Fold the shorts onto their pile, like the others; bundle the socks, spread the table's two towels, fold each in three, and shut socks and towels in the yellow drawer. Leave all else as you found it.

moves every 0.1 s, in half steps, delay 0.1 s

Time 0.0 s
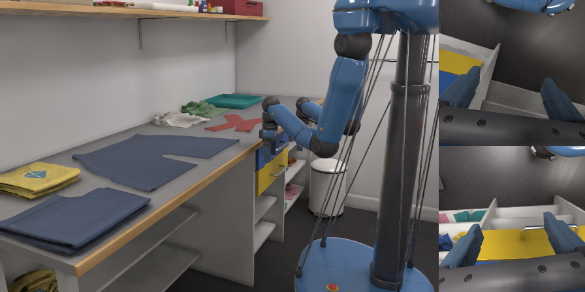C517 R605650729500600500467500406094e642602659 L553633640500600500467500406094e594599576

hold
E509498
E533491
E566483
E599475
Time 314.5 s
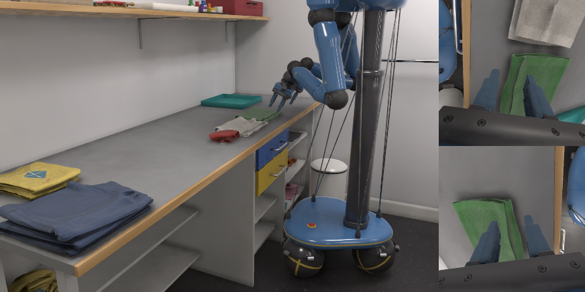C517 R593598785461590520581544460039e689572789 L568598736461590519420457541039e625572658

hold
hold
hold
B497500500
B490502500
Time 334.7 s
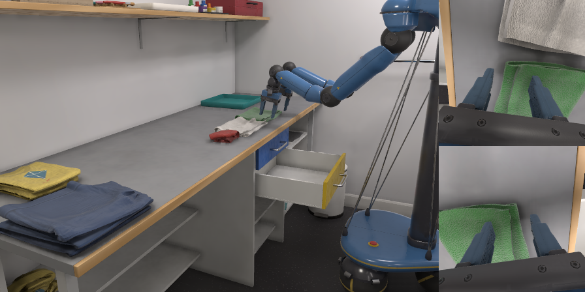C517 R582611789483598508588519456056e664574757 L558611741483598508412482544055e625572684

hold
L502500499500500500500
hold
hold
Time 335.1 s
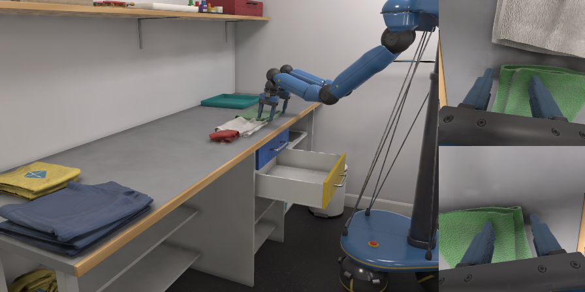C517 R581613789484598508588518456056e664574757 L558613742484598508412482544055e625571684

R498508501 L499508503
R498514501 L499514503
R500516500 L498516501
R500514500 L498516501
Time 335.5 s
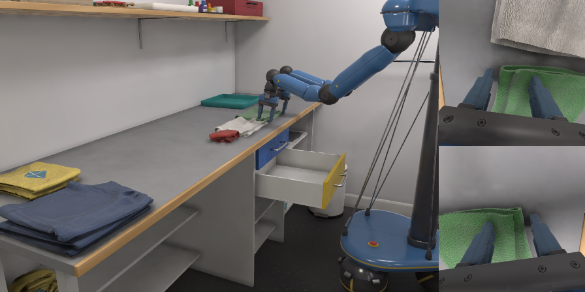C517 R581615789484598508588518456056e664575757 L557615742484598508412482544055e625571684

R500508500 L498510501
R500506500
hold
hold
R496506502501500502493 L496506502502500504493
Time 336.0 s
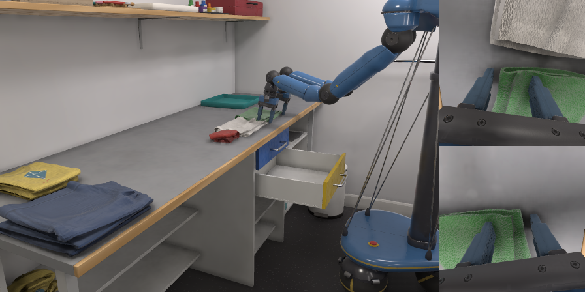C517 R581616789483598508588519456055e664575757 L557616742484598508412482544055e625571685

R493506504502500504485 L493506504503500505485
R489506505504500507500 L489506505504500507500
R489504505504500507486 L486508507504500509476
R489504505504500509500 L485508505505500511500
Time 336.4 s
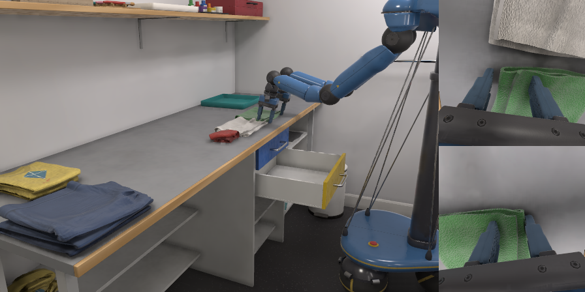C517 R580616789480597510587523457034e665576757 L556615743481598510413478544048e626572684

R489504505505500511490 L487506504506500513490
R489504505507500514500 L489504505507500514490
R491504504508500516490 L489504505508500516490
R491502504507500514490 L491504504508500516492
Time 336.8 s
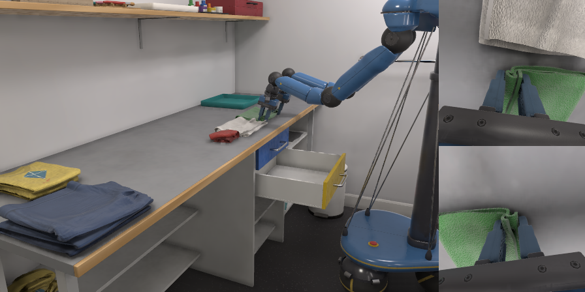C517 R578615791471594515585533458017e668579755 L554616744472595514415468542021e629576682

R491502504506500513500 L491504504507500514500
L493502504504500509500
hold
hold
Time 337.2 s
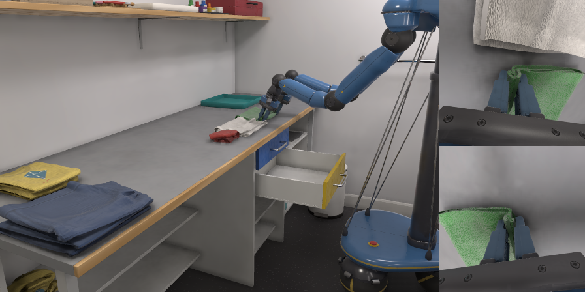C517 R577615791464592518582540459014e671581754 L553615744464591518418459541016e631578680

R498504501501500502493 L498504501500500500492
R498504501501500502493 L498504501500500500492
R499504503500500500495 L497504499500500500494
R499504503499500498495 L497504499500500500494
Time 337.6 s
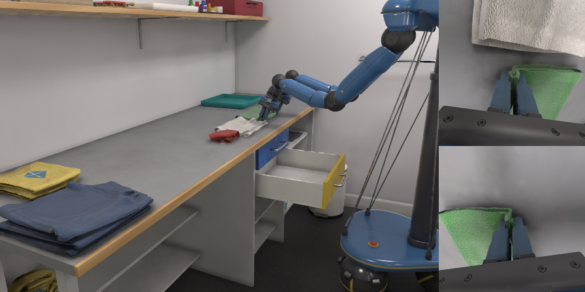C517 R577615791463591518582541460010e671581754 L553615744464591519418459541011e631578680

R498504501499502498495 L497504499498498501495
L497504499498498501495
R500506500500500500500 L498504501499500498495
hold
